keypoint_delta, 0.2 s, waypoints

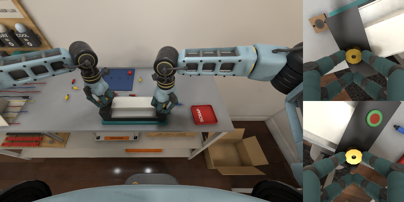R 56 451 277, 6 99 -9, 88 0 47, 19, tips 18 -17 130, 19 18 131, -19 5 127, -19 -6 127. L -213 450 304, -4 99 -10, 93 0 -37, 19, tips 19 17 131, 19 -17 131, -19 -5 127, -19 5 127. Base. Head 0 55. Camera 1362, 0 82 57, 100 0 0

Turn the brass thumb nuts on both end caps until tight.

R500500501510499507486499489t500521490i500468483m500482489r500518488 L499500500487499506515500495t499478491i500533482m500518489r500482489 B500500500
